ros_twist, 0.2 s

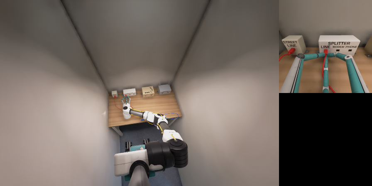R 688 74 42, 93 1 -37, -18 -87 -47, 6, tips 0 -9 198, 6 9 199, -6 5 198. Base. Camera 36 -12 1226, 50 -7 -86, -14 -99 0

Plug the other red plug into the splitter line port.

twist: {linear: {x: 0.011, y: -0.007, z: 0.002}, angular: {x: 0.00, y: 0.00, z: 0.00}}
gripper: {position: 0.002}
thumb: {thumb_x: 0.000, thumb_y: 0.000, thumb_z: 0.000}
index: {index_x: 0.000, index_y: 0.000, index_z: 0.000}
middle: {middle_x: 0.000, middle_y: 0.000, middle_z: 0.000}
cmd_vel: {linear: {x: 0.000, y: 0.000}, angular: {z: 0.00}}
